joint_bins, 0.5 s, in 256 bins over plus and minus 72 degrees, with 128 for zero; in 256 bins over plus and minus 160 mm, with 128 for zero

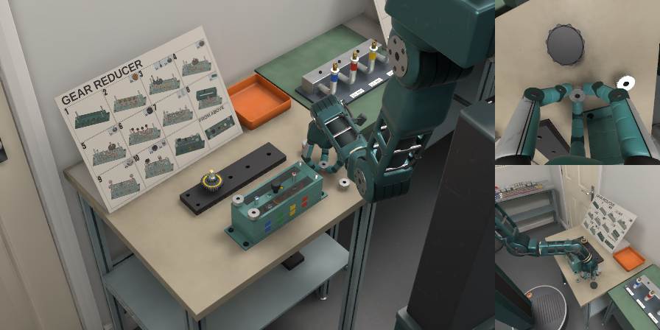R joints 14 6 80 -22 -51 -145, 453 -128 18, 0 0 -100, -75 66 0, 19, tips 0 -18 152, 15 9 152, -15 9 151. Torso joints 824. Base. Camera -499 666 1243, 61 -36 -71, -52 -85 -1

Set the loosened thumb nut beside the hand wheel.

128 128 127 127 129 130 45 128 111 136 149 140 140 110 139 139 128 128 128 128
